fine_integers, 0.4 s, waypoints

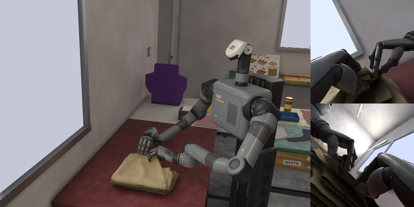R 466 -257 82, 57 59 -57, 31 49 82, 0, tips 15 37 124, 24 52 125, 6 53 125, -13 48 121. L 450 -190 85, 48 -62 -62, -54 35 -76, 2, tips 16 -33 125, 24 -52 125, 6 -52 124, -13 -48 121. Base. Camera 1131 1182 911, -43 -85 -32, -90 44 3
46576,-25714,8208,7911,23451,11741,0,1542,3661,12400,2389,5197,12537,560,5259,12527,-1260,4757,12131,44975,-19049,8544,-11285,24189,-12497,246,1650,-3309,12466,2388,-5183,12533,560,-5228,12435,-1263,-4786,12116,0,0,0

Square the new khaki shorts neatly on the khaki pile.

46539,-25794,8287,7877,23459,11654,0,1836,5535,11760,2293,4027,12113,560,4734,12260,-1305,4749,12134,44604,-19374,8506,-11343,24186,-12472,0,1819,-5389,11770,2271,-3885,12022,560,-4735,12197,-1307,-4763,12110,57,-1,3
